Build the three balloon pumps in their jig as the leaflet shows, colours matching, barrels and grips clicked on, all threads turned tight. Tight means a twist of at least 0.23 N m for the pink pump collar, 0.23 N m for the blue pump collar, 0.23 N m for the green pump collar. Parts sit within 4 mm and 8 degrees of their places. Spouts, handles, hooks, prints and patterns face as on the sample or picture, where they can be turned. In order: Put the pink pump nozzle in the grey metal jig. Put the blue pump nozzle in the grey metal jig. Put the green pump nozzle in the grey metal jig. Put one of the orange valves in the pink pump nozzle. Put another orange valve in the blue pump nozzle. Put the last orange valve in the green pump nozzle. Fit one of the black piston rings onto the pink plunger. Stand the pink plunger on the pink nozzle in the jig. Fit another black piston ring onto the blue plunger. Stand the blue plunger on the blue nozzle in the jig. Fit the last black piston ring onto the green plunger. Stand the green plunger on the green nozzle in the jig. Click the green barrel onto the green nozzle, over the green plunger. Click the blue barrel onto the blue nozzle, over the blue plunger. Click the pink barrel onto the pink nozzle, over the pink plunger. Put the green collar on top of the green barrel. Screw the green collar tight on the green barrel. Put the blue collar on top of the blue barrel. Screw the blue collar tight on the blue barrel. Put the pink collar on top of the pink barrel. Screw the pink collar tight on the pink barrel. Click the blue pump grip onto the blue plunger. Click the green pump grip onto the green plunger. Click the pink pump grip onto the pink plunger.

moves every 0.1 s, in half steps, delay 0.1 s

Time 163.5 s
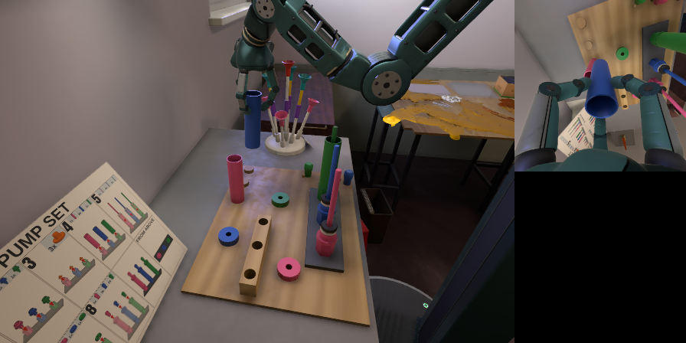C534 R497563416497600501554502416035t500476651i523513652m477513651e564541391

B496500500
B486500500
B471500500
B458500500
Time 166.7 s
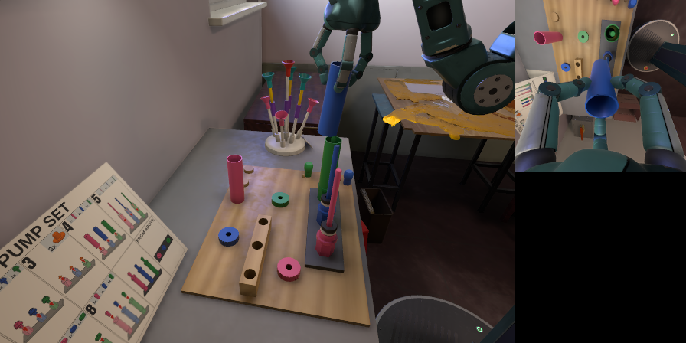C534 R541540386493600502580507441035t500476651i523513652m477513651e597538368

R515510481i460478470m539480471
R505512494500498500500i460478470m539480471
R500508500i460478470m539480471
Ri460478470m539480471
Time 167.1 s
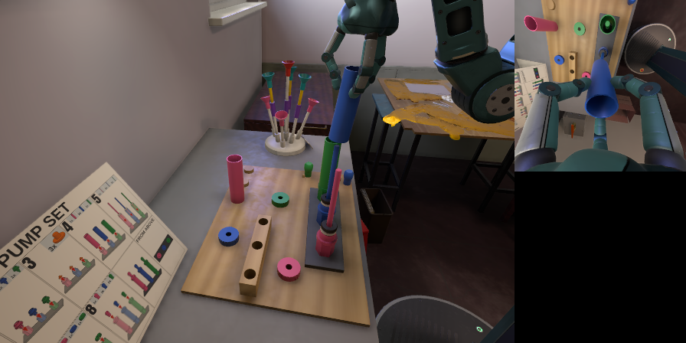C534 R545542381493600502584507447035t500476651i523513652m477513651e600540366

Ri460478470m539480471
Ri460478470m539480471
Ri460478470m539480471
Ri460478470m539480471
R500508500t500531483i460478470m539480471
R498522501499500498500i460478470m539480471
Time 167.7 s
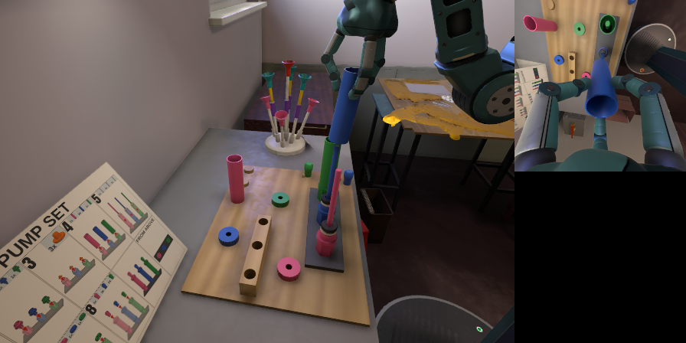C534 R545542381493600502584507447035t500476651i523513652m477513651e601541366

R496542501499498496500i460478470m539480471
R492566502498500494500i460478470m539480471
R492586502498500494500i460478470m539480471
R492596502500500494500i460478470m539480471
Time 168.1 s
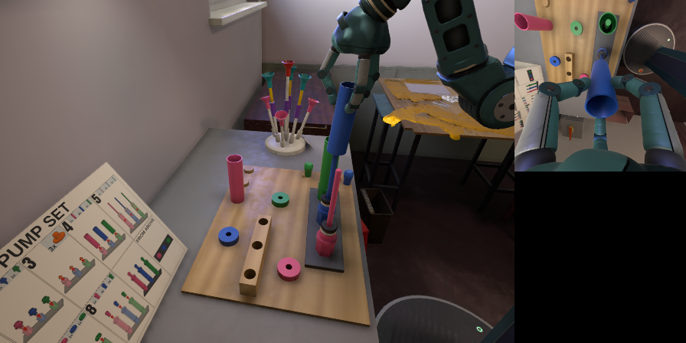C534 R544551381496600501585504447035t500476651i523513652m477513651e605543366

R494596502500500494500i460478470m539480471
R498590501i460478470m539480471
R500572500499500498500i460478470m539480471
R500548500i460478470m539480471
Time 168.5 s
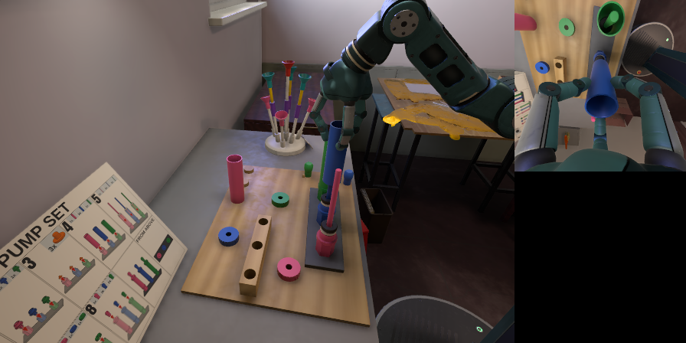C534 R543572382501600500585500447035t500476651i523513652m477513651e614548365

R500524500i460478470m539480471
R500510500t500529484i462479472m538481473
R500502500501500502500t500523489i467482480m532485481
R500500500t500521490i470484482m530487483
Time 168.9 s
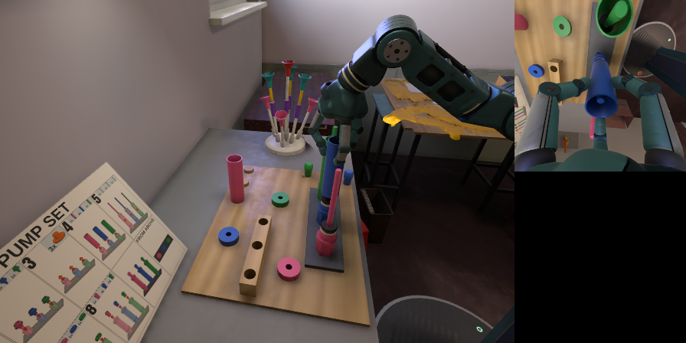C534 R543579382501600500585499447035t500476651i523513652m477513651e617549364

Ri470484482m530487483
Ri470484482m530487483
Ri470484482m530487483
R500502500i469484482m530487483
R497506499i469484482m530487483
R497512499i469484482m530487483
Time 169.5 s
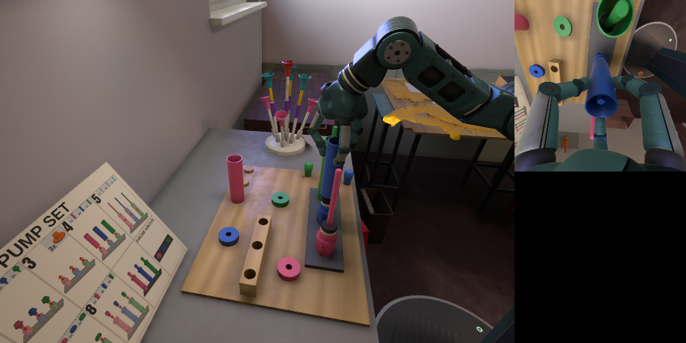C534 R543579382501600500585500447035t500476651i523513652m477513651e617549364

R499516498t500523489i468482480m532486481
R500518500t500527486i464481476m535484477
R500518500t500530484i461479472m538482473
R500520500t500531483i460478470m540481471
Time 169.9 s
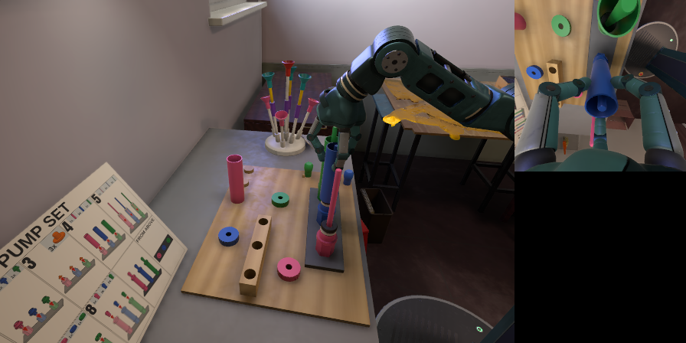C534 R543583382501600501585500447035t500476651i523513652m477513651e618549364

R502520499i460478470m540481471
R502518499i460478470m540481471
R502516499i460478470m540481471
R500510500i460478470m540481471
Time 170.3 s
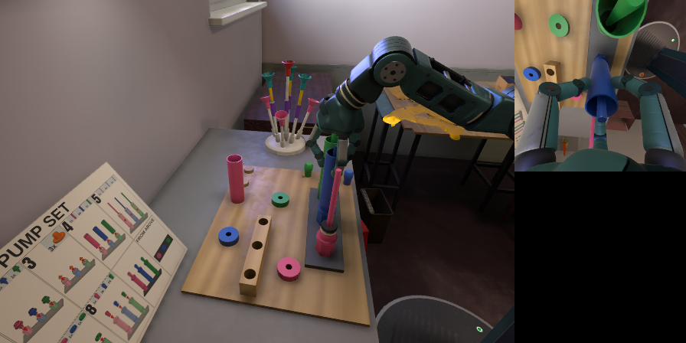C534 R543587381501600501585500447035t500476651i523513652m477513651e620550364

Ri460478470m540481471
R500500500i460478470m540481471
Ri460478470m540481471
Ri460478470m540481471
R500504500i460478470m540481471
R500512500i460478470m540481471
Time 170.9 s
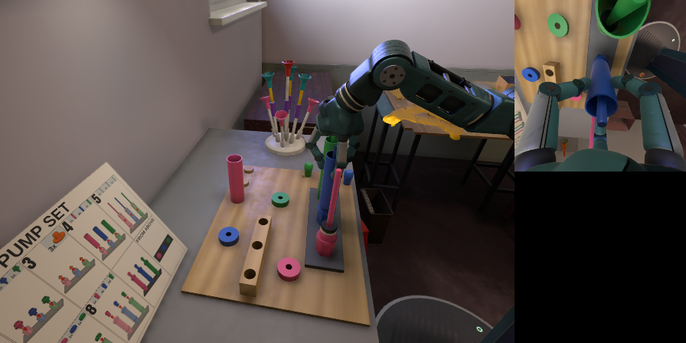C534 R543588381501600501585500447035t500476651i523513652m477513651e620550364

R502518499i460478470m540481471
R502526499i460478470m540481471
R502532499i460478470m540481471
R502530499i460478470m540481472
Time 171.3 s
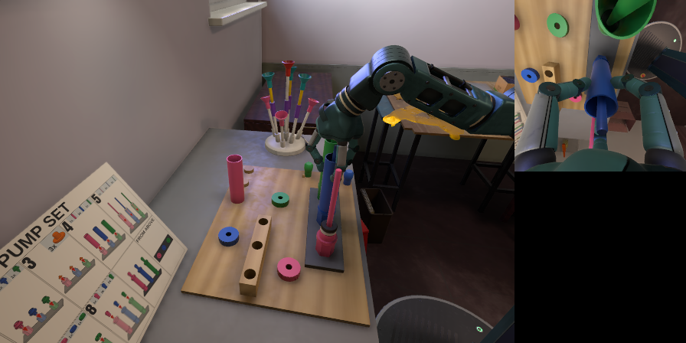C534 R543590381500600501585501447035t500476651i523513651m477513651e621550364

R504534499t500532482i461478472m537478473
R506536498
R504532499
hold
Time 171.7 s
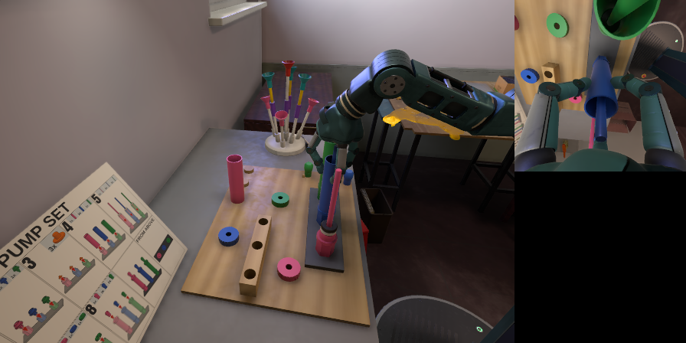C534 R543591382499600501585502447034t500476651i523513651m477513651e621550363

R502526499
R502512499
R500502500
hold
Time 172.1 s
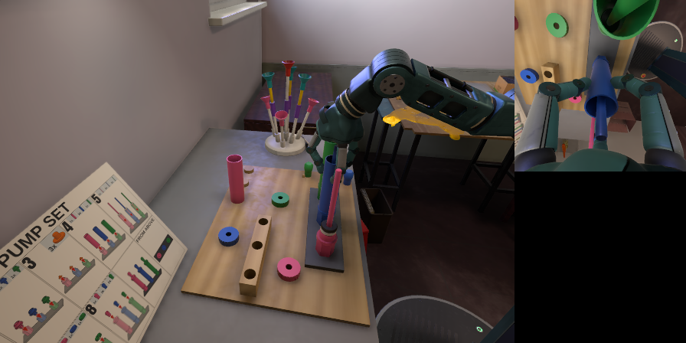C534 R543591381500600501585501447034t500476651i523513651m477513651e621550364

hold
hold
R502502499t500519491i476486487m523487488
R500500500t500502499i497498499m503498499
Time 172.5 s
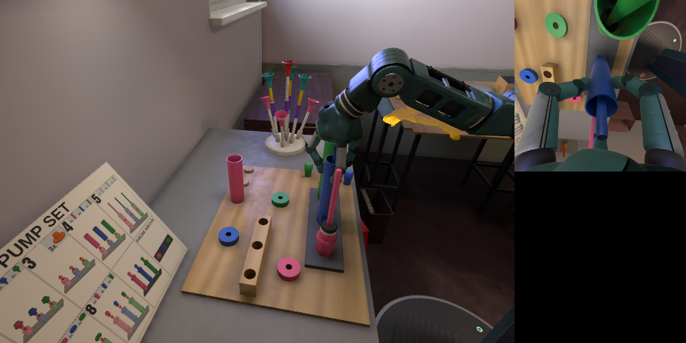C534 R543591381500600501585500447035t500476651i523513651m477513651e621550364

R500486500t500499500i501500500m499500500
R500464500t500499500
R498434501t500499500i501500500m499500500
R500414500t500498500i501501500m499501500
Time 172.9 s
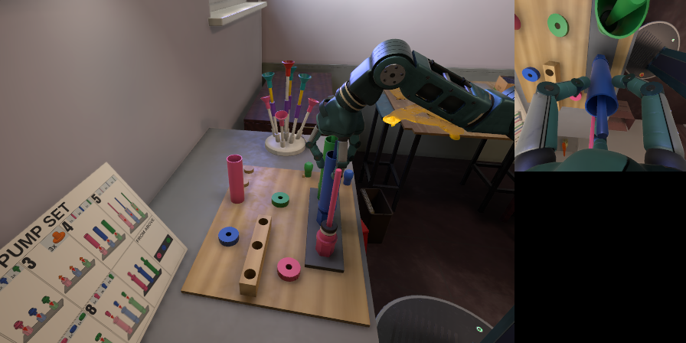C534 R543586381501600500585500447040t500473652i525515652m475514652e620550364

R500416500t500491500i507504500m493504500
R492432502t500485500i512507500m487507500
R469466510i510506500m490506500
R447496519
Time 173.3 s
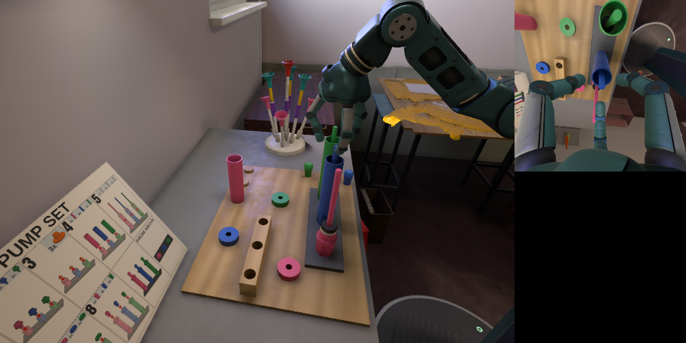C534 R542569382500600501585500447059t500462652i533519652m467519652e613547365

R436526524i502501500m498501500
R438548524t500499501m499500501
R455568516
R474576510499500503500
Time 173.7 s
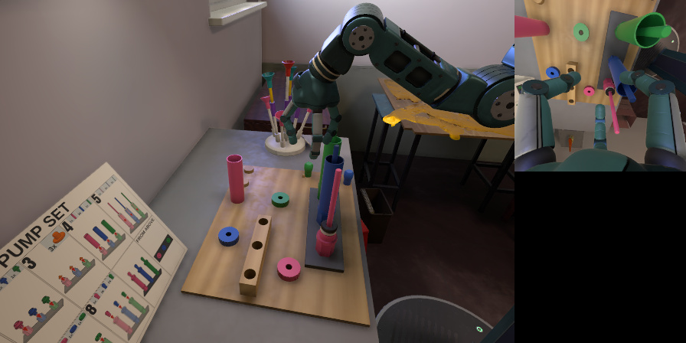C534 R528579387502600500585499447068t500457653i537521652m463521652e604542367

R489562504
R498542501
R500520500
hold
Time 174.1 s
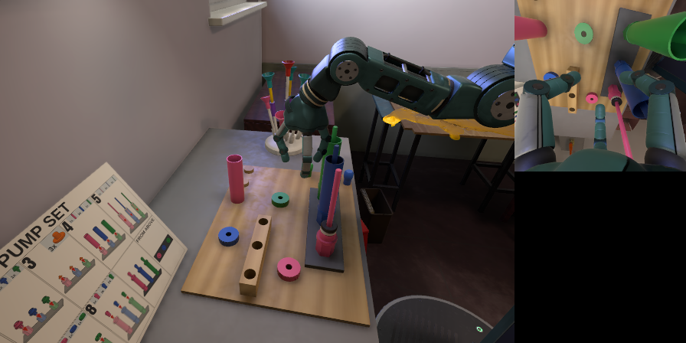C534 R526588387501600500585499447068t500457653i537521652m463521653e605543367

hold
hold
B504500500
B516500500
B532500500
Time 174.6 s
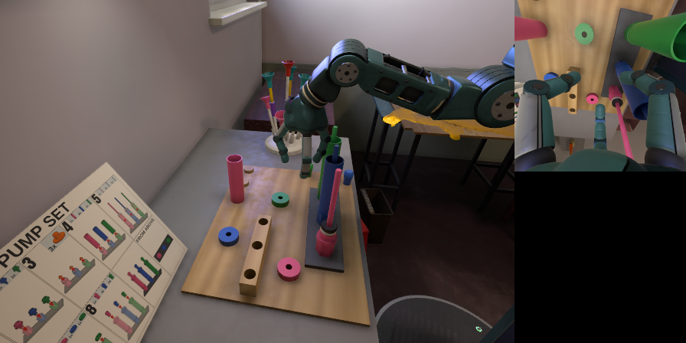C534 R526588387500600500585500447068t500457653i537521652m463521653e605543367

B545500500
B551500500
B550500501
B543500501
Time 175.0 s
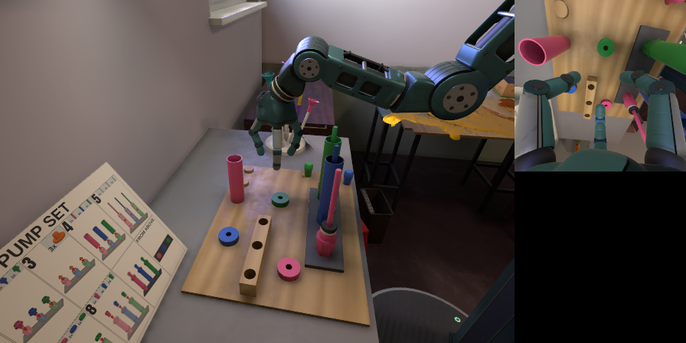C534 R508588398500600500585500447068t500457653i537521652m463521653e590543376

B530500500
B513500500
hold
hold
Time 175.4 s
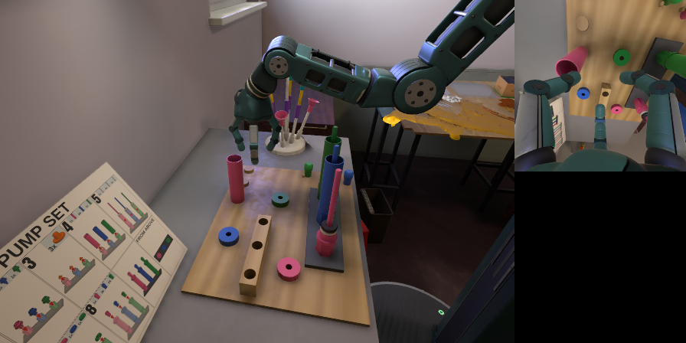C534 R499589404501600499585499447068t500457653i537521652m463521653e578543384

hold
hold
hold
R483502507
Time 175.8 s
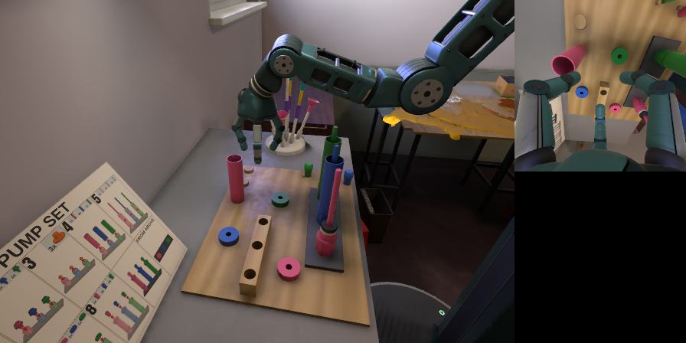C534 R500588403500600500585500447068t500457653i537521652m463521653e579543383

R472500511
R454498519
R438500528
R436506529
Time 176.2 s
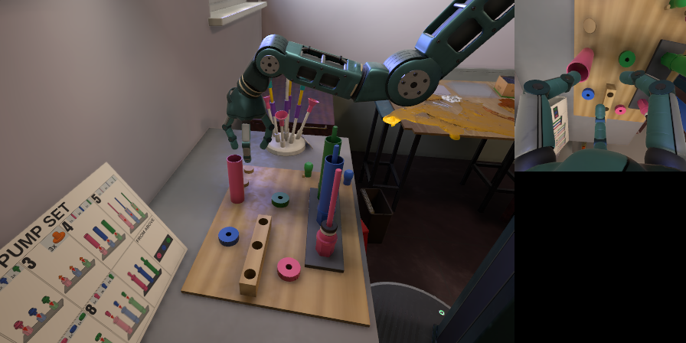C534 R492588406500600500585500447068t500457653i537521652m463521653e573539385

R448514523
R472518511
R492516502
R502510499
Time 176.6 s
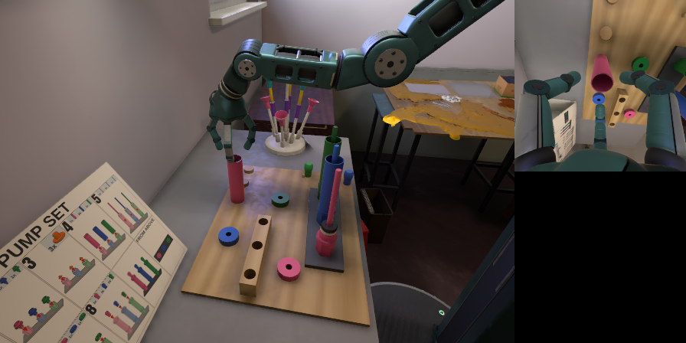C534 R483592410501600499585499447068t500457653i537521652m463521653e563531388

R502504499
hold
hold
hold
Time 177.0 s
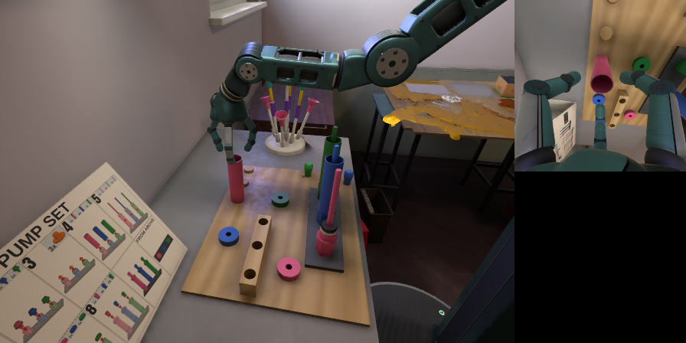C534 R483592410500600500585500447068t500457653i537521652m463521653e563531388

R504516499t500503500i498499500m503498500
R507532496t500506500i496498500m505497500
R505540496
R502542499501500502500t500506500i496498500m505497500
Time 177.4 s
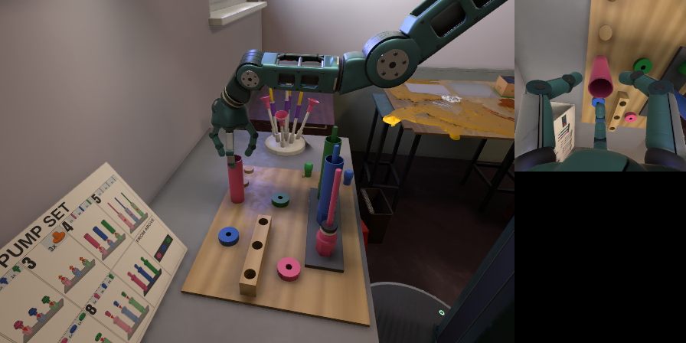C534 R484598410500600500585500447060t500462653i534520652m467519653e563531388

R500538500t500506500i496498500m505497500
R500532500t500506500i496498500m505497500
R498522501t500506500i496498500m505497500
R500516500t500506500i496498501m505497500
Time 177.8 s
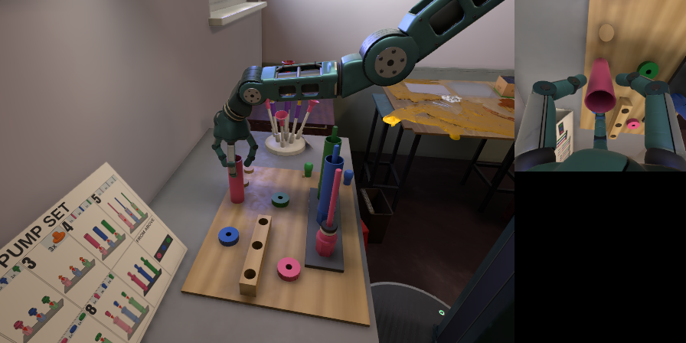C534 R484605410500600500585500447048t500469653i530517652m472516653e561530388

Rt500506500i496498500m505497500
Rt500506500i496498500m505497500
R500500500t500501500i495497500m505497500
Rm501500499
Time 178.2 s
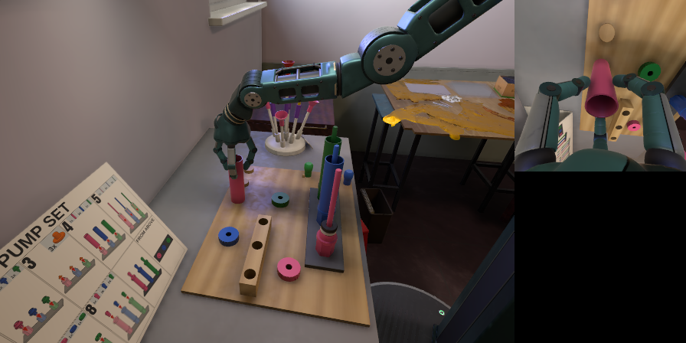C534 R484606410500600500585500447040t500474653i526515653m476514653e561529388

Rt500508497i493496497m509495496
Rt500522490i477487488m525486486
Rt500528486i470483482m533481480
hold
Rm531482481
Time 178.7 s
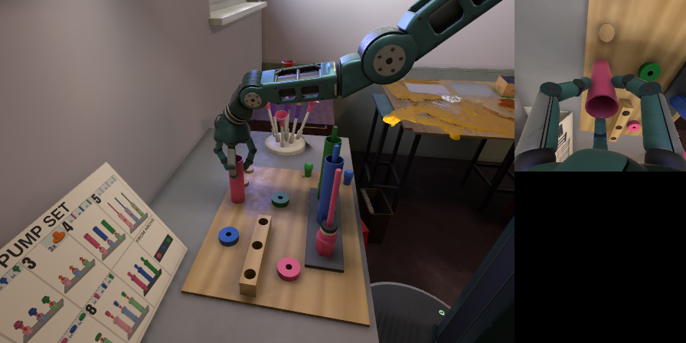C534 R484606410500600500585500447035t500477652i524514652m477513652e561529388

Rt500525488
hold
R500496500
R500484500
R500470500
R503452495
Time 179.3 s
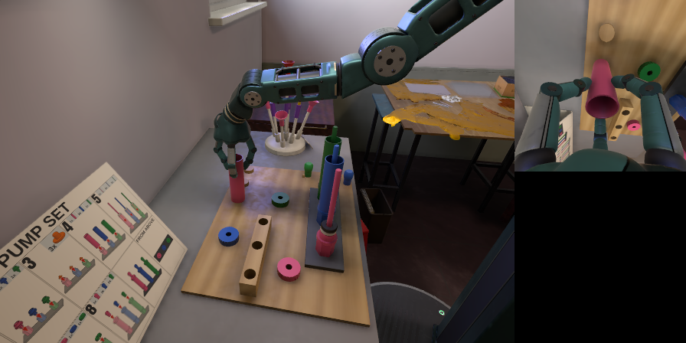C534 R484605410500600500585500447035t500477652i524514652m477513652e562530388

R509442489501498502500t500526487i469482481m533481479
R517446476499496504500t500529484i465480477m536479475
R526458462499496504500t500532481i462478472m539477470
R534474454t500533480i461478470m541476468
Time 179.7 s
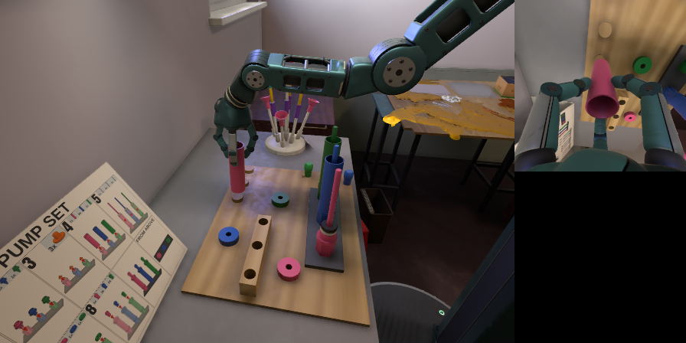C534 R486594407498600500586502448035t500477652i524514652m477513652e567535386

R537486451499498503500
R528494457499496503500i461478471
R519498473
R508500487
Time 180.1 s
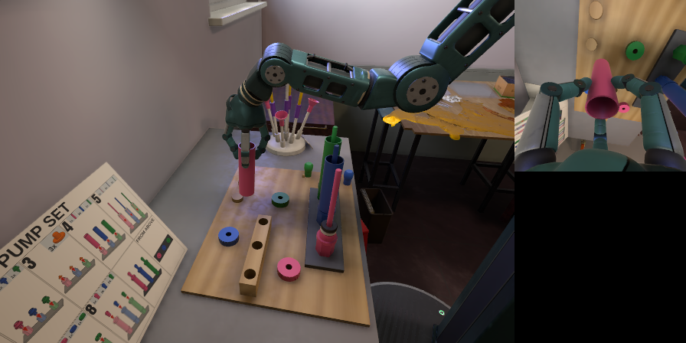C534 R493590397495600500587504450034t500477652i524514651m477513652e576542381

R503500497500500500500
hold
hold
B499500500
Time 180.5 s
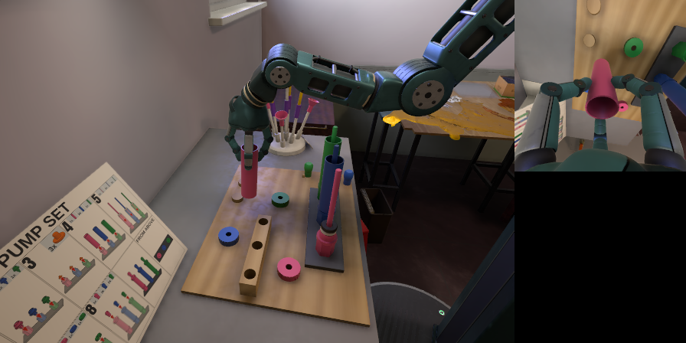C534 R494590396495600500587504451034t500477652i524514651m477513652e578543381

B490500500
B476500500
B465500500
B464500500
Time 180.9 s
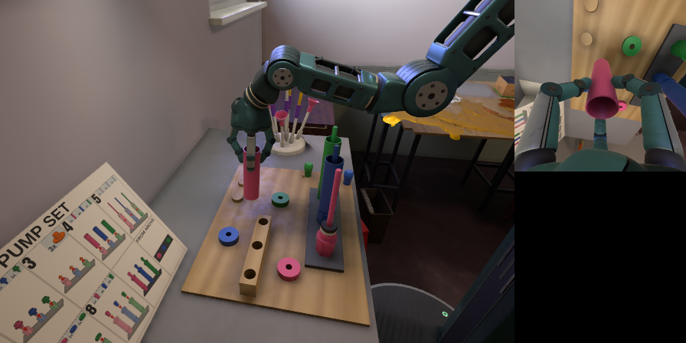C534 R498591393495600499587504451034t500477652i524514651m477513652e585543376

B473500500
hold
hold
hold
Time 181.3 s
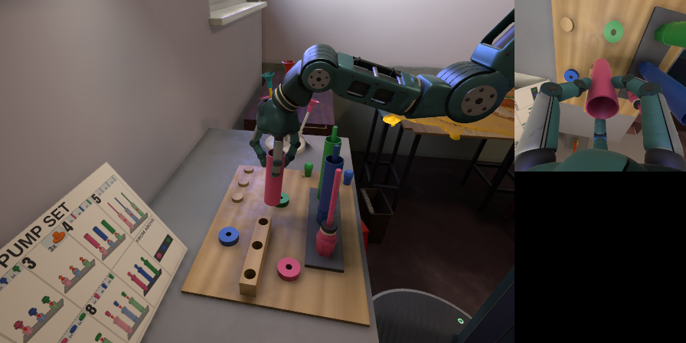C534 R510589386494600500587506451034t500477652i524514651m477513652e591543372

hold
hold
hold
hold
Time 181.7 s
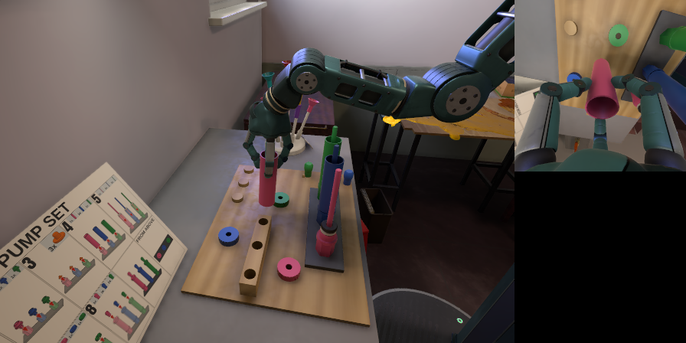C534 R507590388495600500587504451034t500477652i524514651m477513652e591543373

hold
Ri461479471
Ri460479471
R500494500t500532481i460479471
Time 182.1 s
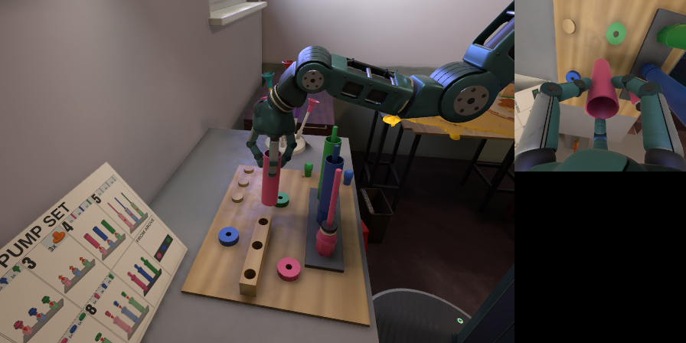C534 R507590388495600500587504451034t500477652i524514651m477513652e591543373

R505478496i460479471
R505458496501498502500i460479471
R505434496499496504500i460479471
R505416496500496506500i460479471
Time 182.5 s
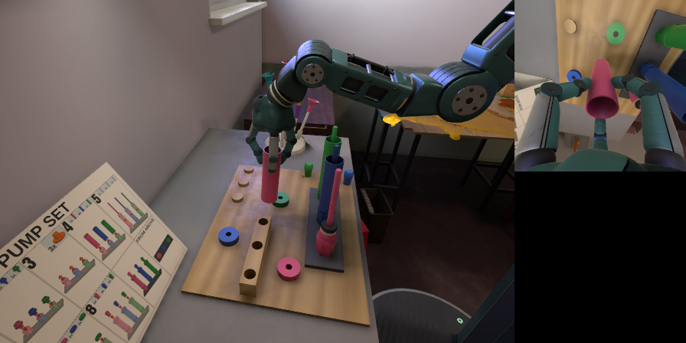C534 R508586387494600500587505451034t500477652i524514651m477513652e591542373

R510404493499496504500i460479471
R519400486499494504500i460479471
R530402476500494506500i460479471
R540408468499496504500i460479471
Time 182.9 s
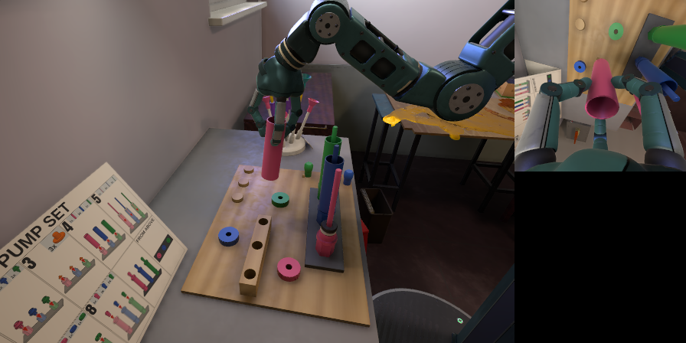C534 R510566386490599499588509454034t500477652i524514651m477513652e589542372

R548418460499496504500i460479471
R556430453499494504500i460479471
R567446445499494504500i460479471
R574460441499496504500i460479471
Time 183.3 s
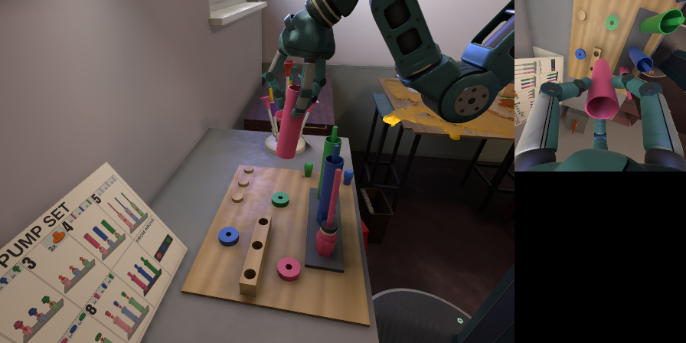C534 R520548377485599499590513458034t500477652i524514651m477513652e589542370

R578474435501496504500i460479471
R578486435501494504500i460479471
R569496445499496503500i460479471
R550502459498498501500i460479471
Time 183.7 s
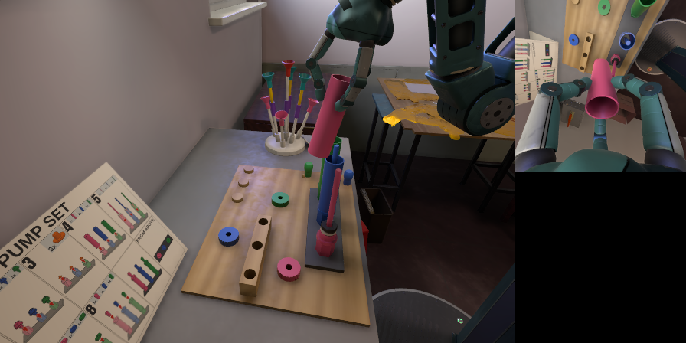C534 R537541364480598498590518461034t500477652i524514651m477513652e596545363

R526510477i460479471
R508512493i460480471
R500508500i460480471
R500504500i460480471
